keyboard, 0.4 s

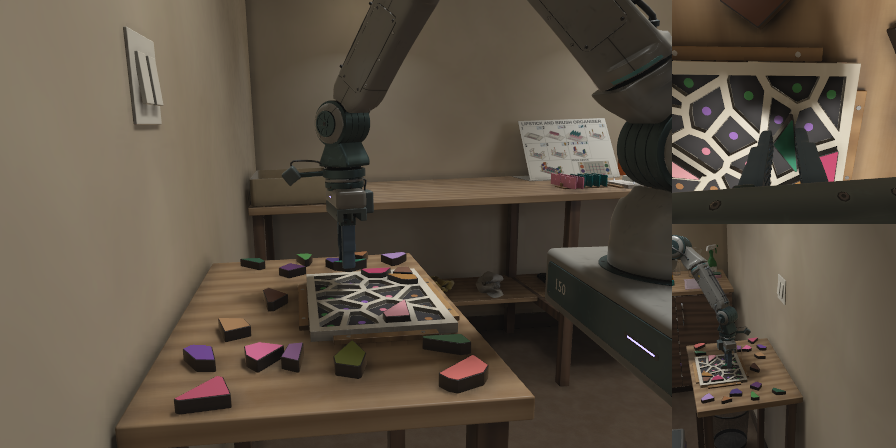R 11 225 818, 0 100 -1, -18 1 98, 21. Base. Camera 288, -1 20 98, 100 3 0

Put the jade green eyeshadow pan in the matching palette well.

> a16 f1 s52 q38 x6
